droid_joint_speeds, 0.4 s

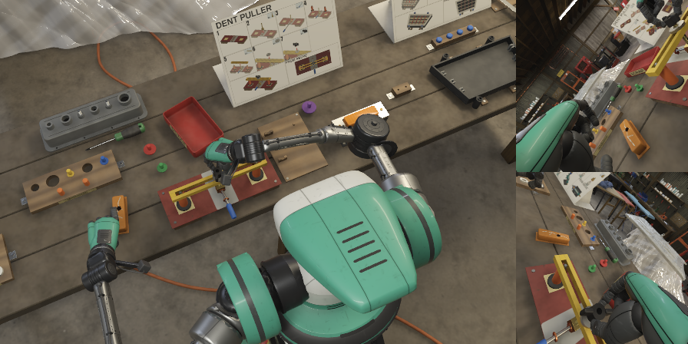R joints 81 17 -74 105 52 -79 50, 446 117 158, 0 3 -100, 82 57 2, 9, tips 15 30 124, 15 64 125, 6 45 63, -10 43 56, -22 41 51. L joints 84 122 -88 126 110 -24 -37, 392 448 159, 40 5 -92, -85 39 -35, 30, tips 16 -16 107, 16 -78 108, 6 -44 74, -10 -41 66, -21 -39 60. Torso joints 292. Base. Camera -242 297 1519, 42 -18 -89, -41 -91 0

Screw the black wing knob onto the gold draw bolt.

[-0.03, -0.05, -0.03, 0.01, -0.16, -0.16, 0.39, 1.00, 0.000, 0.000, 0.000, 0.000, 0.000, 0.000, 0.000, 0.000, 0.000, 0.000, 0.000, 0.000, 0.000, 0.000, 0.000, 0.00, 0.00, 0.00, 0.00, 0.01, 0.00, -0.01, 0.68, 0.000, 0.000, 0.000, 0.000, 0.000, 0.000, 0.000, 0.000, 0.000, 0.000, 0.000, 0.000, 0.000, 0.000, 0.000, 0.000, 0.000, 0.000, 0.000]
